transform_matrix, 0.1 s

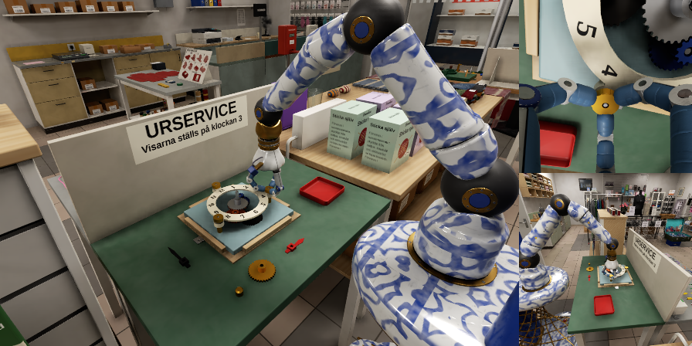R 532 51 64, 1 0 -100, 97 -24 1, 20, tips 0 -18 131, 16 9 132, -15 9 132. Base. Camera 11 580 549, 63 -60 -49, -70 -72 -2
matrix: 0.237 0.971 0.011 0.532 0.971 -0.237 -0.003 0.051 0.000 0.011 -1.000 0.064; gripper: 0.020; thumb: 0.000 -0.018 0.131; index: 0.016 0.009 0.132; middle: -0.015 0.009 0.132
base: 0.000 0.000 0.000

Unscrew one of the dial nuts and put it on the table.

matrix: -0.228 0.974 0.006 0.531 0.974 0.228 0.004 0.050 0.003 0.007 -1.000 0.063; gripper: 0.005; thumb: 0.000 -0.005 0.123; index: -0.004 -0.002 0.116; middle: 0.004 -0.002 0.116
